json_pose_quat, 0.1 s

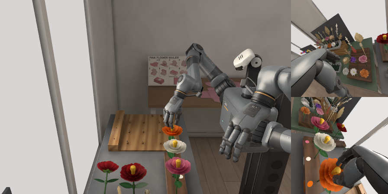R 419 16 269, 0 0 -100, 74 68 0, 28, tips 17 25 124, 25 69 125, 6 69 124, -13 40 67. L 299 478 472, 1 0 -100, -82 -58 -1, 96, tips 17 13 122, 29 -106 123, 6 -107 125, -18 -107 121. Base. Camera 594 1067 910, -3 -91 -42, -100 4 -1
{"right": {"position": [0.419, 0.016, 0.269], "rotation": [0.001, 0.402, 0.915, -0.002], "gripper": 0.028, "thumb": [0.017, 0.025, 0.124], "index": [0.025, 0.069, 0.125], "middle": [0.006, 0.069, 0.124], "ring": [-0.013, 0.040, 0.067]}, "left": {"position": [0.299, 0.478, 0.472], "rotation": [0.003, -0.888, 0.461, -0.001], "gripper": 0.096, "thumb": [0.017, 0.013, 0.122], "index": [0.029, -0.106, 0.123], "middle": [0.006, -0.107, 0.125], "ring": [-0.018, -0.107, 0.121]}, "base": [0.000, 0.000, 0.000]}

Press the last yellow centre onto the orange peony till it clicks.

{"right": {"position": [0.420, 0.018, 0.287], "thumb": [0.016, 0.025, 0.124], "index": [0.025, 0.069, 0.124]}}
